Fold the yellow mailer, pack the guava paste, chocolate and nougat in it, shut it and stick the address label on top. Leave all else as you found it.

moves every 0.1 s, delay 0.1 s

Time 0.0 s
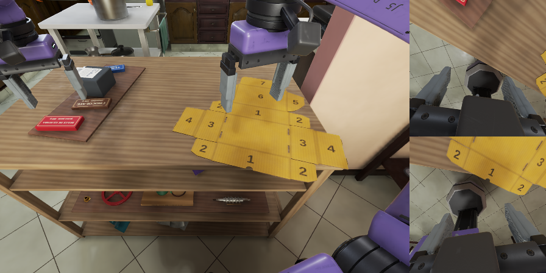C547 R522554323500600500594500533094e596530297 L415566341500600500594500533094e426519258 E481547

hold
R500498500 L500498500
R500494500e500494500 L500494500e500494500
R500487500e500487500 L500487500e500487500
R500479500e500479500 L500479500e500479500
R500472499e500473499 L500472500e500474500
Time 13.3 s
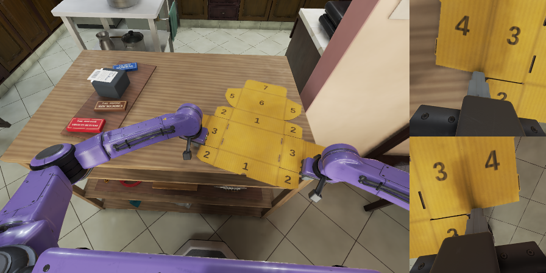C555 R589658317509597525594500467000e634578242 L493658351508596525594500467000e413605301 E503555

R495500503 L506500497
R491500504 L510499496
R489500503500499500500 L509499491500499499500
R488500502500496500500 L500499484500496500500e494502496
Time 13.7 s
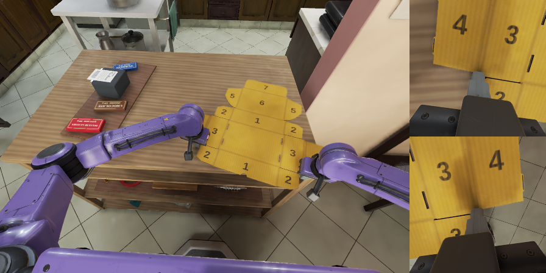C555 R587658317509597524594500467000e634578243 L494658350508597525594501467000e414605302 E503555

R484499500500492500500 L487499472500492499500e481501490
R476499499500488501500 L476499457499488499500e470502483
R470499499500485501500 L468499447499485498500e462499479
R467499499500483502500 L466499442499484498500e461497476
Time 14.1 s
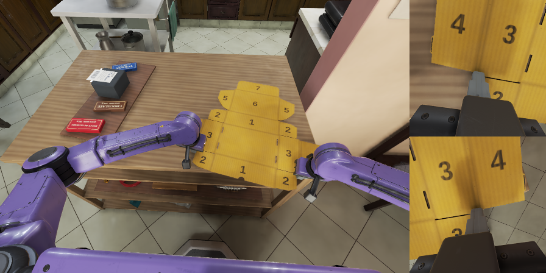C555 R583658317508597525597498474000e633578245 L489658342505596526597502475000e409605299 E503555

R468500500500483502500 L469500445499485498500e465496477
R472500500500486502500 L476500453499487498500e472495481
R481500500501490502500 L481499466499490499500e479497485
R493499499 L484499480
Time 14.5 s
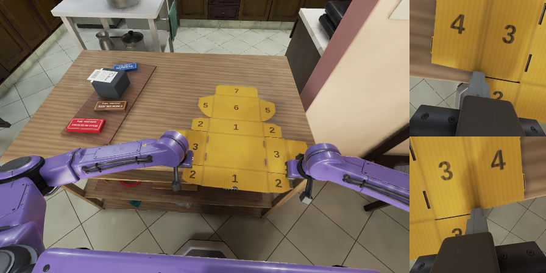C555 R576658317505597525600498491000e633580249 L478658326501596527600501491000e397604292 E503555

R502491499497497503500 L487490491496497499500
R508476498491499502500 L489476498490499499500
R507470499489499502500 L492470500488500500500
R504476500 L495476501
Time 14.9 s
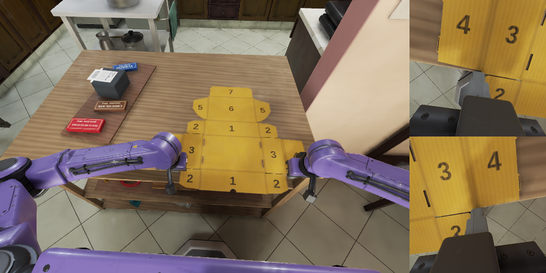C555 R576654317502598521600499494000e633579249 L474654323501598522600500495000e393601290 E503555

hold
R501496500498500500500
hold
hold
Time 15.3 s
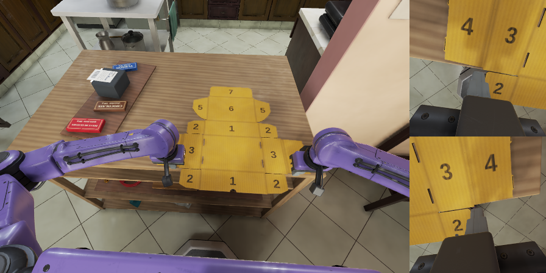C555 R577650317501599516600500495000e633577249 L473649323501599516600500494000e392597291 E503555

R500500500
R496500499500500500540 L500500502500499499500
R479500494499500500540 L500498515500498493500e494504492
R460501489497500500540 L500496530500496485500e490505487
R444501485495500500540 L499495543501494479500e486505483
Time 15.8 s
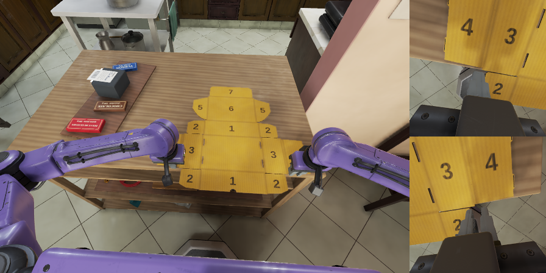C555 R575650316501599515600500494030e632577250 L473649324502599516600499495000e392597291 E503555

R436501483494500500540 L498494549501493477500e487504484
R434501482494500500524e476511553 L498494551501493476500e489504486
R433502481494500501500e470511555 L499495552502493476500e493506489
R434504480494500501500e465512554 L501496552502493475500e497508492
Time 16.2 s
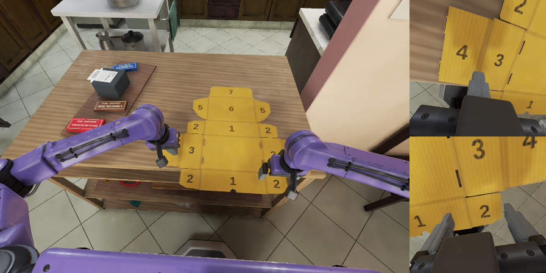C555 R557650312501600510600500494092e628580264 L474648338523596516597476502000e389599286 E503555

R435508480494500501500e460511553 L501498552502493475500e501510495
R437513479494500500500e457513549 L501500552501493475500e505513497
R442519479495500500500e456516543 L502501552501492475500
R458523484 L504503551501492475500e511512504
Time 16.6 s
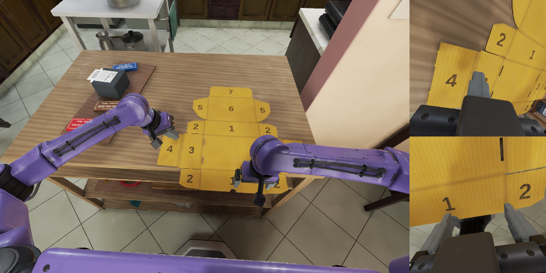C555 R536652306501600503600500494092e616584281 L474647354546586520587451508000e388602285 E503555

R477524490498500501500 L505505551502492476500e514511508
R491522497 L507508550502492476500e517509511
R498520500 L509511549502493476500e524514513
R500517502 L512516547501493475500e530519513
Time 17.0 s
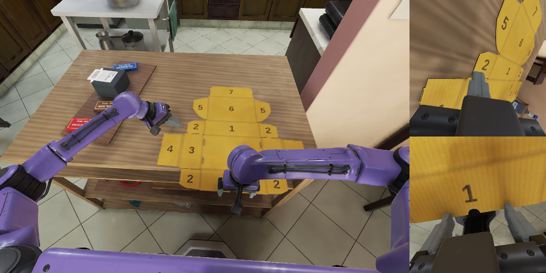C555 R526659302501600500600499494092e607589289 L475648370566571524570430514000e393606287 E503555

R501515503 L516518544501493476500e536521514
L529513537502494480500
L544504529503496484500
R500502500 L554493522505498484500
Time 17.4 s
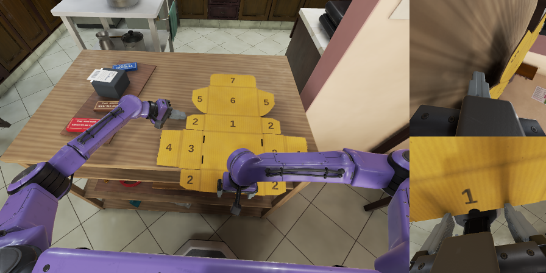C555 R526664302500600500600500494092e607591288 L480653384580552530549415518000e403611291 E503555

R500500500501500500500 L555483518507499482500e539508514
R500495498507500499500 L549477515508500480500e534504512
R500488499513500499500 L540474512508501481500e529500511
R502476510518500499500 L526480508506501487500
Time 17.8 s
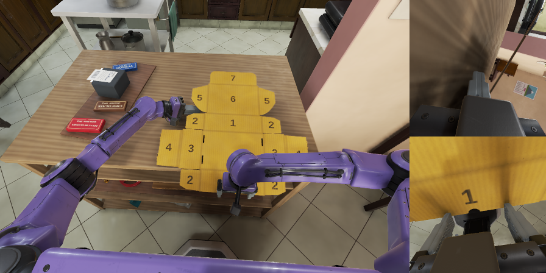C555 R525664302500600502600500494092e606591288 L496650390588535533532406513000e416614296 E503555

R504467524521500499500 L514488504
R505465538521500499500e505484500
R506468547521500499500e503486500
R506473553521500499500e503492499
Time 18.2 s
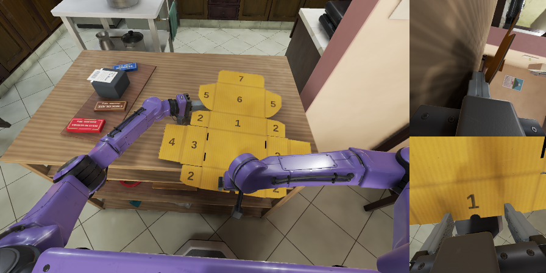C555 R527655310501597525600500494092e608586288 L503645392591523534522403508000e421614298 E503555

R507478556522500499500e502495499
R508489557522500499500e500501499
R508500554522500498500e499507499
R506513541521501498500e497515499
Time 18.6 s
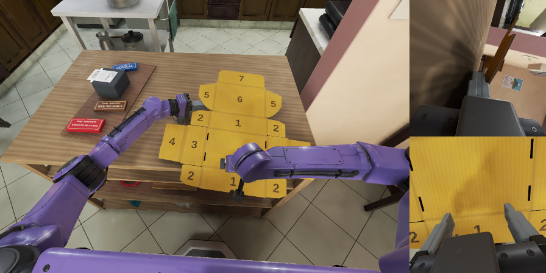C555 R529648325502590544600500494092e609585288 L503645392591523534521403508000e421614298 E503555

R504523525519500499500
R501528510514500499500
R500529502 L500497498500501499500
R500522498 L500486489500508499500
